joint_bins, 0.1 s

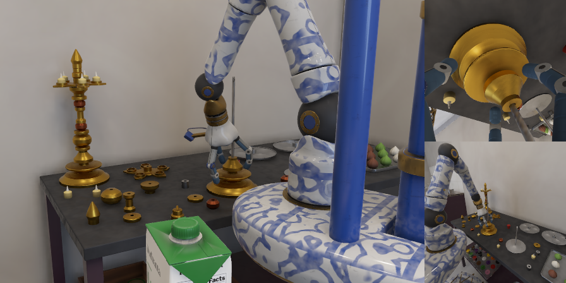R joints 9 20 4 131 -42 34 120, 398 -121 72, 0 -35 -94, 0 -94 35, 90, tips 0 -63 147, 42 24 147, -42 24 147. Torso joints 449. Base. Camera -339 850 443, 62 -75 -24, -77 -64 0

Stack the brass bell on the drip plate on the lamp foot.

128 128 128 127 129 129 127 162 128 136 129 128 128 128 128 128 128 128 128 128 128
